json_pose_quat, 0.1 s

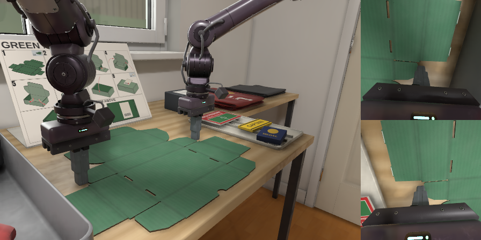R 513 -190 12, 0 -1 -100, 0 100 -1, 0. L 514 163 12, 0 1 -100, 0 100 1, 0. Base. Camera 78 354 276, 64 -70 -30, -73 -68 4
{"right": {"position": [0.513, -0.190, 0.012], "rotation": [0.001, 0.000, -1.000, 0.003], "gripper": 0.000}, "left": {"position": [0.514, 0.163, 0.012], "rotation": [0.001, 0.000, -1.000, -0.003], "gripper": 0.000}, "base": [0.000, 0.000, 0.000]}

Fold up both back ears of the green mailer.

{"right": {"position": [0.510, -0.179, 0.019], "rotation": [0.001, 0.000, -1.000, 0.001]}, "left": {"position": [0.511, 0.169, 0.019], "rotation": [0.001, 0.000, -1.000, -0.002]}}
